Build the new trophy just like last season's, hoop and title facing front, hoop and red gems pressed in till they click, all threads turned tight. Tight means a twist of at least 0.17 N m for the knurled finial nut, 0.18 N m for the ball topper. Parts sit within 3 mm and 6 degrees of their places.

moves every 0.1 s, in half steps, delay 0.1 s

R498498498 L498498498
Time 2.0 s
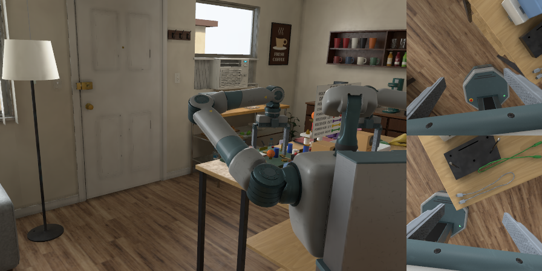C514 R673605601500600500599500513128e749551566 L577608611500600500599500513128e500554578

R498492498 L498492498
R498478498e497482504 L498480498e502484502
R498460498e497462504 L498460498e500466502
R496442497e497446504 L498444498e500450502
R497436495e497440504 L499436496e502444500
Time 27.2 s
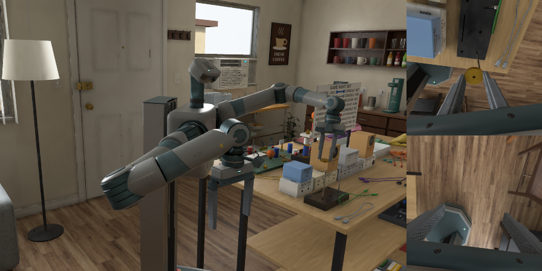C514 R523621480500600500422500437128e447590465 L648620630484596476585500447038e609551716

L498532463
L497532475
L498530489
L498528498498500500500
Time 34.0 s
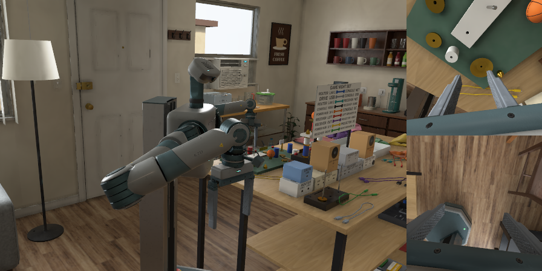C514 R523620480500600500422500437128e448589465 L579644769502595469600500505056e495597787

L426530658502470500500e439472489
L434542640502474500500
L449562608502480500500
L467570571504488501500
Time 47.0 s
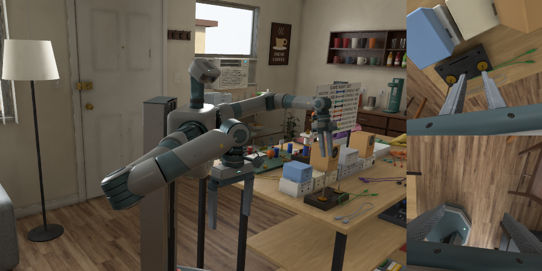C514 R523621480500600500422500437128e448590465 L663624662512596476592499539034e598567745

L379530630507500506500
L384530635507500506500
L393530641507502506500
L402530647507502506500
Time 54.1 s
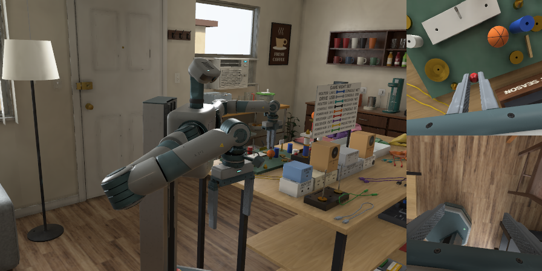C514 R523620480500600499422500437128e448590465 L614645764500600501588499547018e532585788

L527464332498494502500
L527464332498494502500
L529462330498494502500e618462451
L535462334498494500500
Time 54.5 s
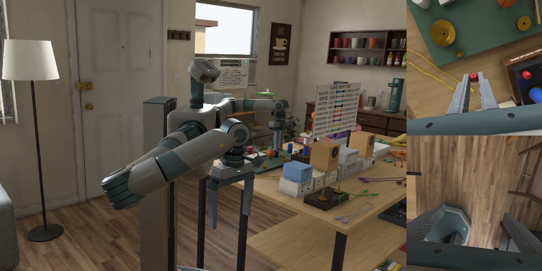C514 R523620480500600499422500437128e448590465 L618639737500600501587499550018e548581783

L542460337498492500500
L553460344498492500500
L564460348498492500500
L577462355498494500500
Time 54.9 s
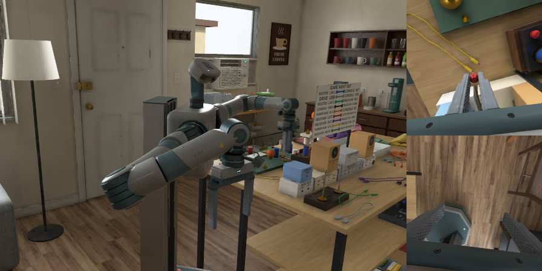C514 R523620480500600499422500437128e448590465 L625633711500600501585500553018e569575773

L590462361498494500500e622458386
L603462370498494498500
L612460376498494498500
L618466384500494498500
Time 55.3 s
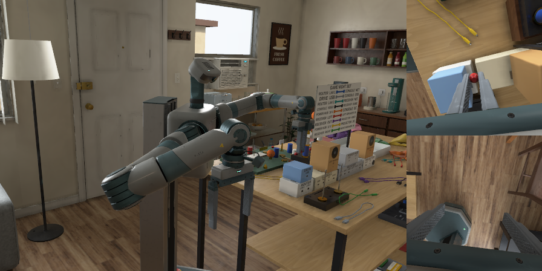C514 R523621480500600499422500437128e448590465 L637628691499600500583501556018e589568756

L621476388500494498500
L618510396500494498500
L607550408499494496500e568518379
L581598433e549544414
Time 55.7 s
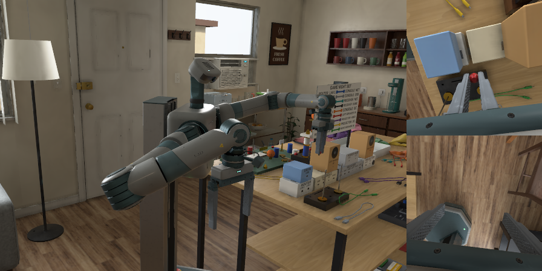C514 R523621480500600499422500437128e448590465 L658623670498600500581501559018e604565734

L551632462e534558446
L526640485
L511630498
L504602503
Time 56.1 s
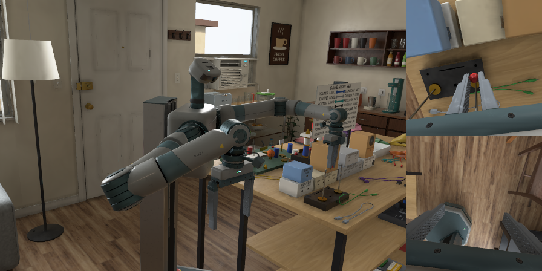C514 R523621479500600500422500437128e448590465 L669641660499600500579500561018e611572722

L499572504
L499540504500500500500
hold
hold
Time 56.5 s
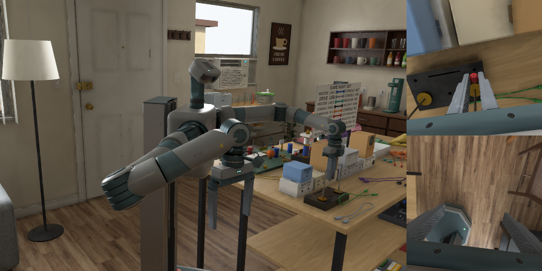C514 R523621480500600500422500437128e448590465 L670654660500600500579500561018e611579722

L498500502
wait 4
L499498504
L499500506
hold
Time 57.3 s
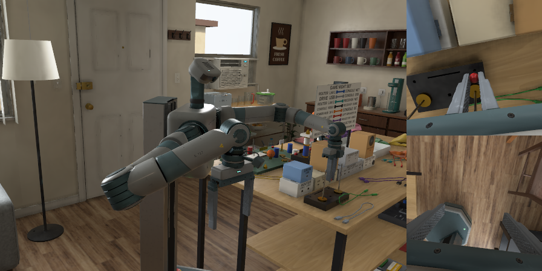C514 R523621480500600500422500437128e448590465 L670656660500600500579500561018e612580722

hold
hold
L498512502
L500526502
L500538502
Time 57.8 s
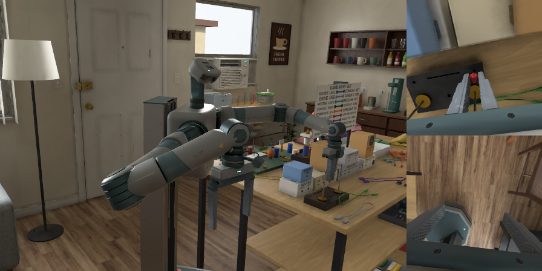C514 R523621480500600500422500437128e448590465 L670656661500600500579500561018e611580723

L500542502
L500538502
L497532504
L498526502
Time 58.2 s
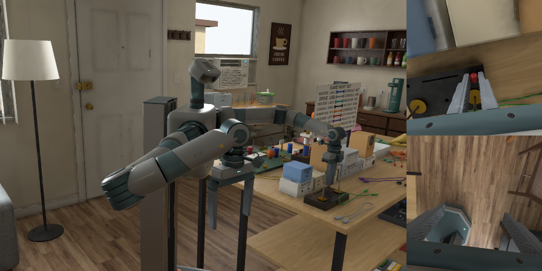C514 R523621480500600500422500437128e448590465 L670662661500600500579500561018e612583722

L498524502
L498522502
L500520502
L500518502
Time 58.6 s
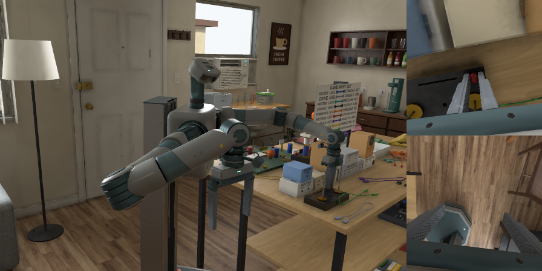C514 R523621480500600500422500437128e448590465 L670666661500600500579500561018e612585722

L500520502
hold
L498520502
hold
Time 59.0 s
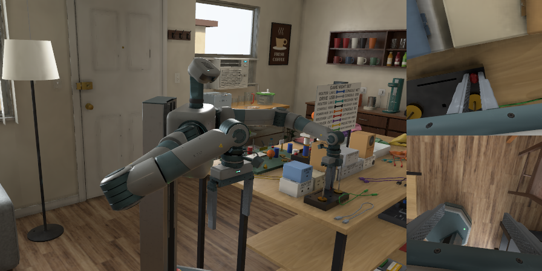C514 R523621480500600500422500437128e448590465 L670667661500600500579500561018e612586721

hold
L497506504
L497496504
L497494504
hold
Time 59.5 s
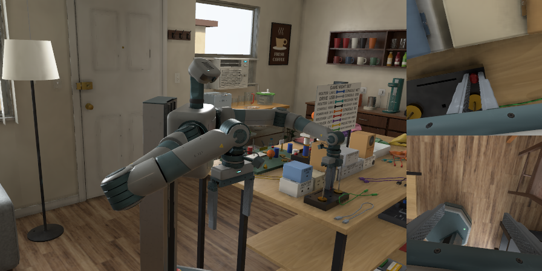C514 R523621479500600500422500437128e448590465 L670667661500600500579500561018e612586722

L498492502
hold
hold
L498492502500500500516
hold
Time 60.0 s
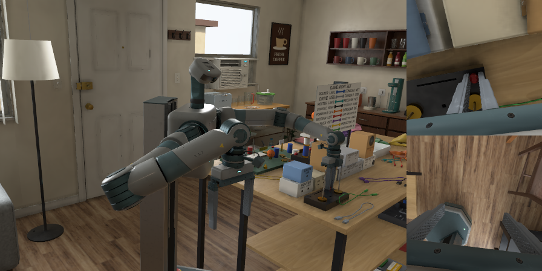C514 R523621480500600500422500437128e448590465 L670667661500600500579500561018e612586722

hold
hold
L500496502
L500484502
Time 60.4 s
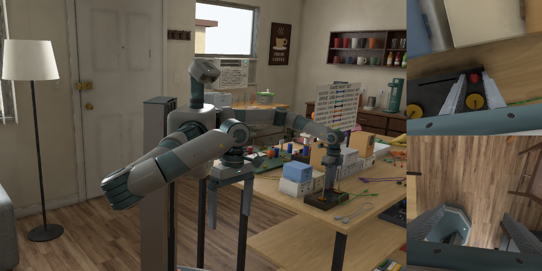C514 R523621480500600500422500437128e448590465 L670666661500600500579500561034e612585722

L498456502
L498424502
L495390503
L492362509
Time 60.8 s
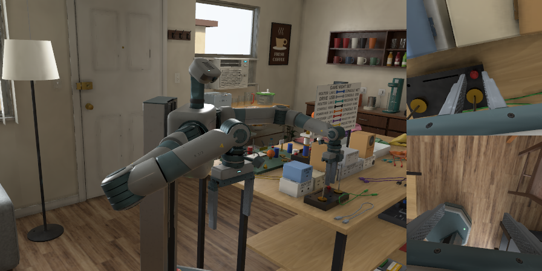C514 R523621480500600500422500437128e448590465 L670661661500600500579500561034e612583722

L475352521e485426523
L450356543500504500500e469428553
L423380568500506500500e452440582
L398416589500510500500e437462605
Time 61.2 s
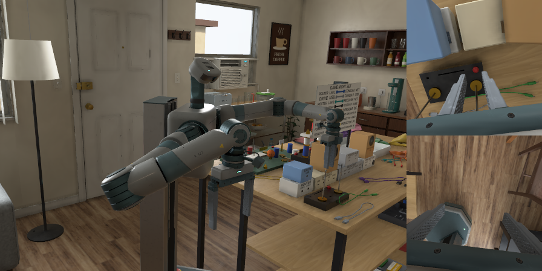C514 R523621479500600500422500437128e448590465 L665637664501600500580499560034e609572727

L380452604500512502500
L372478612500512502500
L373492621500512502500
L379500628500512502500
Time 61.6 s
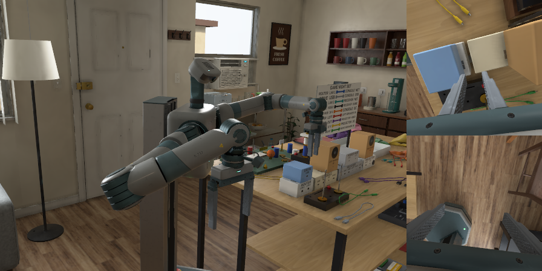C514 R523621480500600500422500437128e448590465 L650628678501600500583499556034e597567745

L390502638502512502500
L402504647501512504500
L417504654501514504500
L432504661500514502500
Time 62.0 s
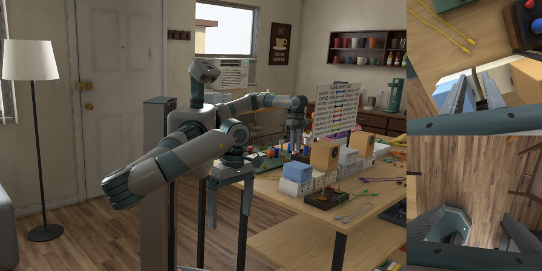C514 R523620480500600500422500437128e448590465 L631628702501600500587499549034e579571765

L449502667500512502500
L462502672500512502500
L470502672502512502500
L476502673502512500500
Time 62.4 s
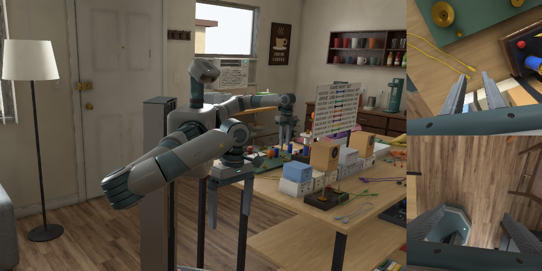C514 R523620480500600500422500437128e448590465 L623629728500600499590500543034e559577779

L478502673502512500500
L480500674502512500500
L480500674502512500500
L480500674502512500500
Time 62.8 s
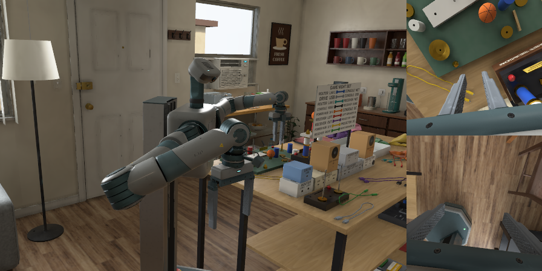C514 R523620480500600500422500437128e448590465 L620629752500600499593500537034e544581785

L482502666502510498500
Re502500502 L483500650502510498500e470514508
L485500621
L490498588504506501500
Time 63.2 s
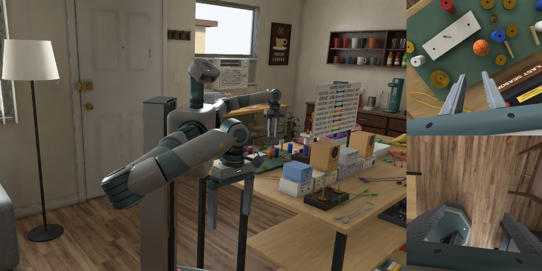C514 R523620480500600500422500437128e448590465 L617629779500600498595500532034e535583787

L494500556
hold
L498498512
hold
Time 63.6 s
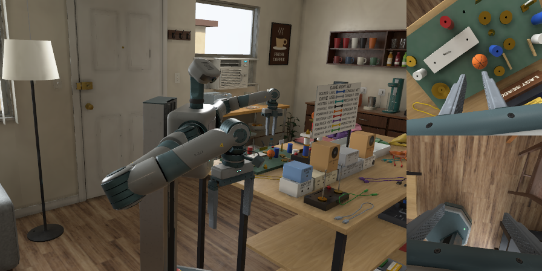C514 R523620480500600499422500437128e448590465 L616630790500600499596501529034e534584787

L498498502500500498500
hold
L498498500
B499501499
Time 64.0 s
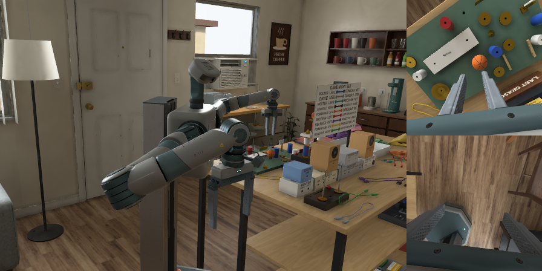C514 R523620480500600499422500437128e448590465 L616630791500600500596500529034e534584787

B494506498
B487512497
B481518496
B475523495
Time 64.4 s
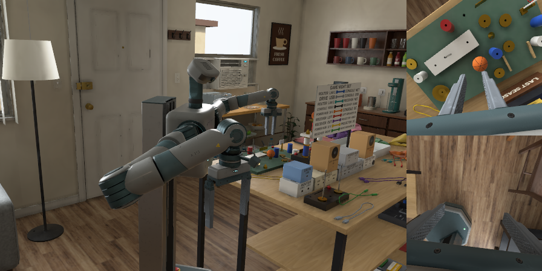C514 R519621483500600500422500438128e445590469 L615629793500600500596500528034e533584790

B469529493
B465534492
B461538491
B457541490
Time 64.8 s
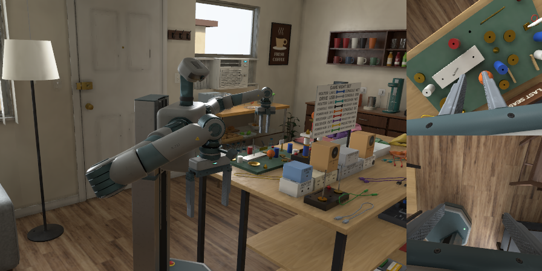C514 R505621499500600500420500440128e432590484 L607629807500600500596500526034e526584804

B454544489
B451546489
B450547489
B450548488
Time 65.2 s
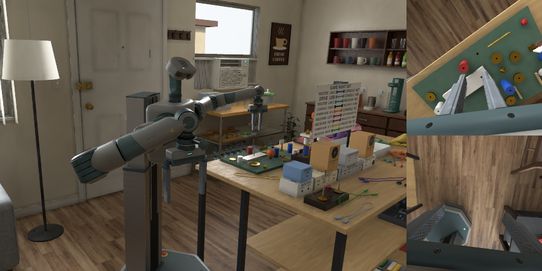C514 R485620522500600500418500442128e412590509 L597630826500600500597500523034e516584825

B451547488
B452546489
B454544490
B456541490
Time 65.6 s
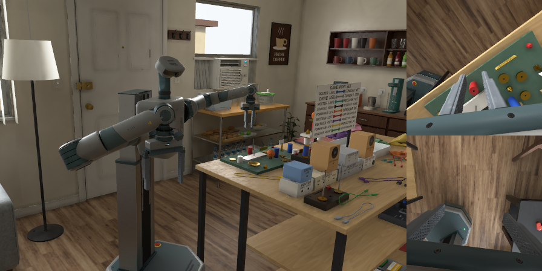C514 R465620547500600499416500445128e391590536 L587630847500600500598500520034e507584849

B460537490
B465533492
B470529493
B475524494
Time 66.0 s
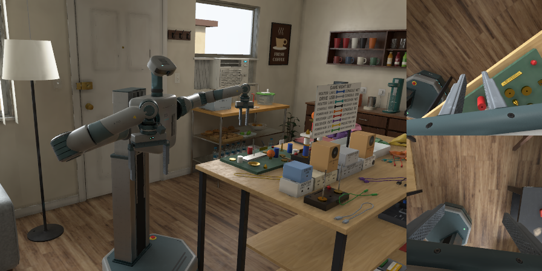C514 R449620567500600499415500447128e375590559 L580630864500600500599500517034e499584868

B481518495
B488511497
B494505499
B496504495
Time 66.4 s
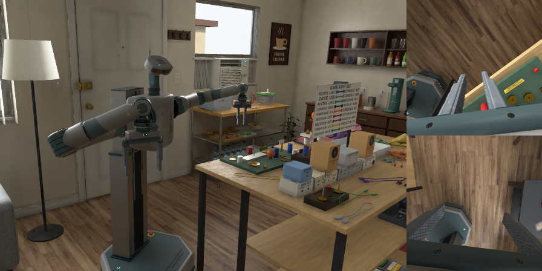C514 R443620576500600499414500448128e367590570 L577630871500600499599500516034e496584878

B492508484
B485515470
B478523457
B472529446
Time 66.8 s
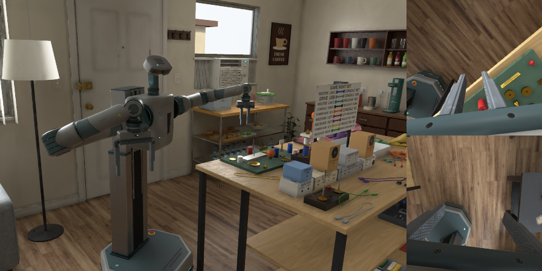C514 R431621579500600500411500454128e357590578 L584629865500600500600500509034e501584879

B468534437
B466537431
B466538428
B466537428
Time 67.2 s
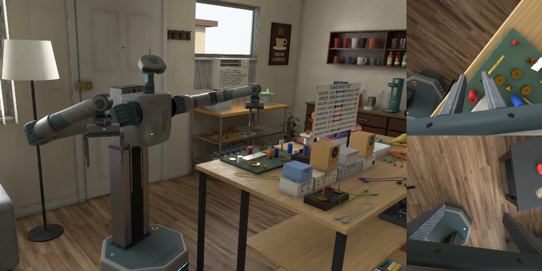C514 R398620598500600500405500470128e324590611 L598629853500600500600500492034e520584880

B467536432
B470532439
B475527448
B480521459
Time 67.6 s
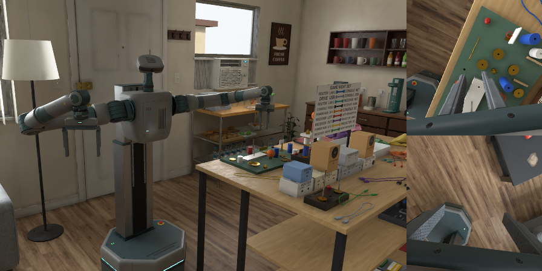C514 R362620628500600499400500492128e295590654 L614630833500600500595500470034e543584876

B486514473
B494506487
hold
hold
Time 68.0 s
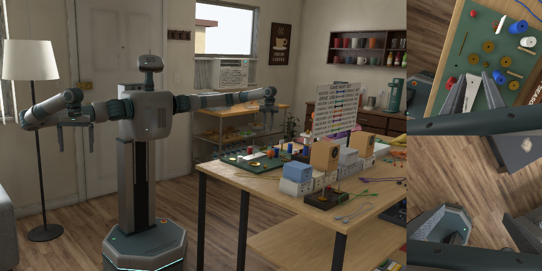C514 R353620640500600499400500499128e285590674 L618630826500600499593500464034e552584874

hold
hold
hold
L504506511
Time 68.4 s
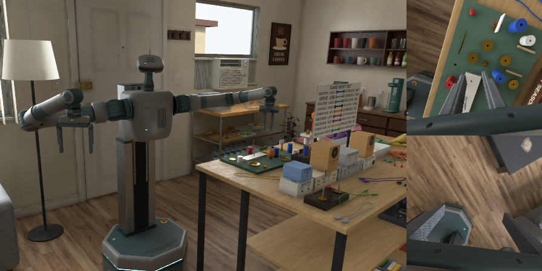C514 R353620638500600500400500499128e285590673 L618630825500600500593500464034e552584873

L510514520
L523532546
L534548570
L547568598500502500500
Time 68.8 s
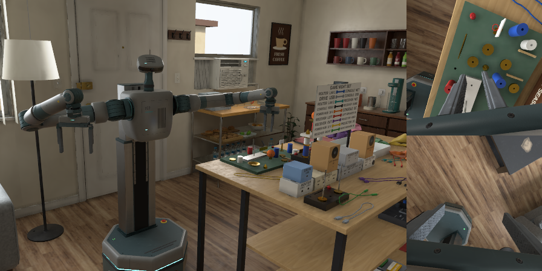C514 R353620638500600500400500499128e285590673 L621633829500600500593500464034e551584874

L558582614
L564590626
L565592628500502498500
L561586621
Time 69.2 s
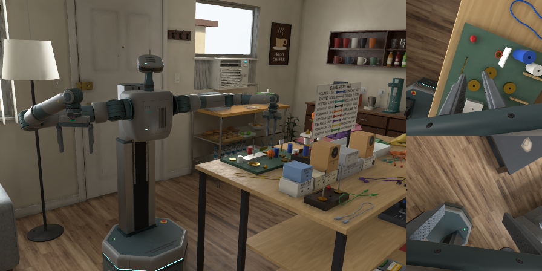C514 R353620639500600499400500499128e285590673 L630646847499600499593501463034e550585875

L552576603
L536562571503502496500
L518550541
L507532516
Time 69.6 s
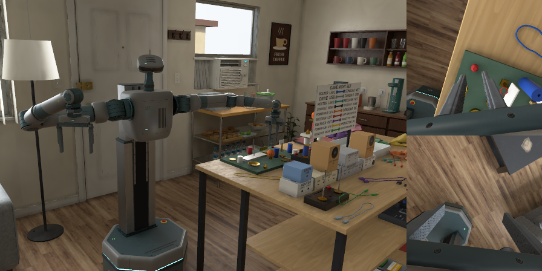C514 R353620639500600499400500499128e285590673 L638658862499600499593501462034e554585871

hold
hold
hold
hold
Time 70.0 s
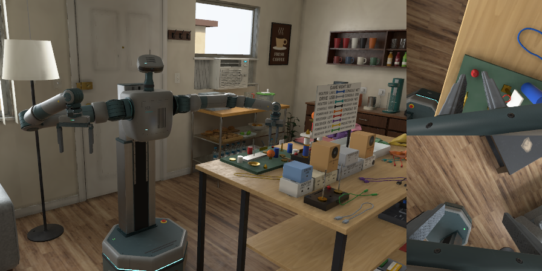C514 R353620639500600499400500499128e285590673 L638662863500600500592500462034e554585871

hold
hold
L498496500
L498496498
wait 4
L498508500
L498520500
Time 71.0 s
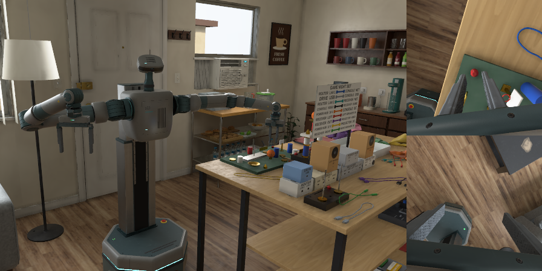C514 R353620639500600499400500499128e285590673 L638662863500600500592500462034e554585871

L498538500
L498548500
L498544500
L498530500
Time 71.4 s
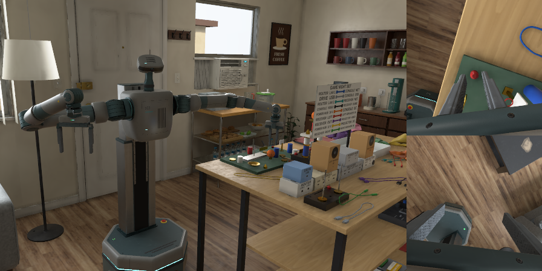C514 R353620639500600500400500499128e285590673 L638667863500600500592500462034e555586870

L498516500
hold
hold
L498498502500500500477
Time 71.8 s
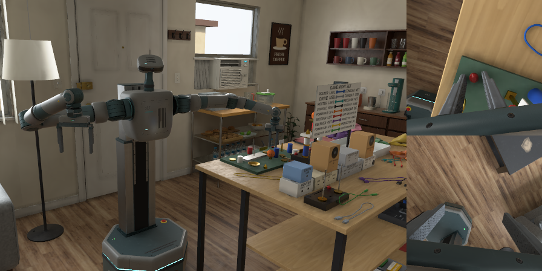C514 R353620639500600500400500499128e285590673 L639671863500600500592500462034e556586869

hold
hold
hold
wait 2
L498486502500500500490
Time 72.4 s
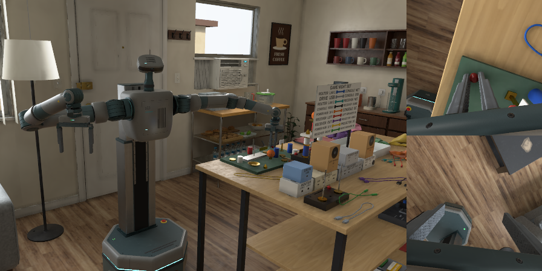C514 R353620639500600499400500499128e285590673 L638671863500600500592500462018e556586869

L496474499
L491452486500506500500
L480436467500516500500
L462426437500534500500
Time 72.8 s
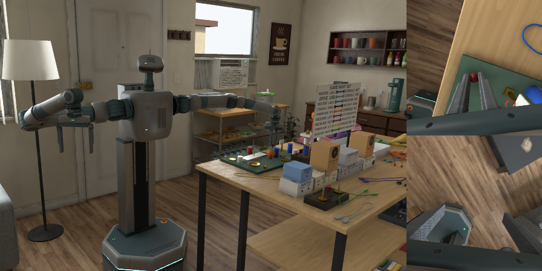C514 R353620639500600499400500499128e285590673 L638668862500600500592500461018e555586870

Re502500500 L445422411500550500500e470504535
L435420390500562500500e475506530
R498500500 L431420379498566502500e482506519
L428420375500568502500e494502507
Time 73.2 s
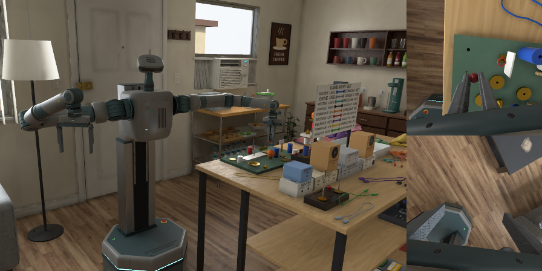C514 R353620639500600499400500499128e285590673 L630655848501600500578500437018e550586875

L426420374500568502500
L426420374500570502500
L426420376500570502500
L426422374500570502500
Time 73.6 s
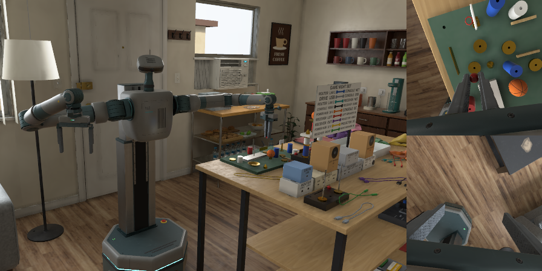C514 R353620638500600500400500499128e285590673 L619642827501600500549500413018e549586876

L426422374500568502500
L426422374500568502500
L428424377500568502500
L433430388499562504500
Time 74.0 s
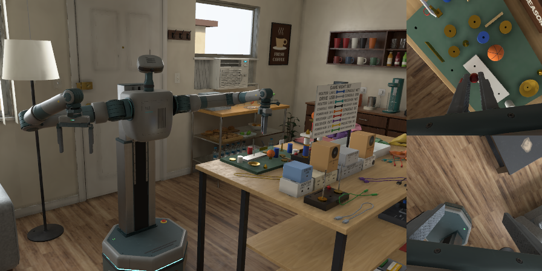C514 R353620638500600499400500499128e285590673 L608630808501600500514500401018e554583871

L442440404499554504500
L456454427500540502500
L469468451500528502500
L481482474
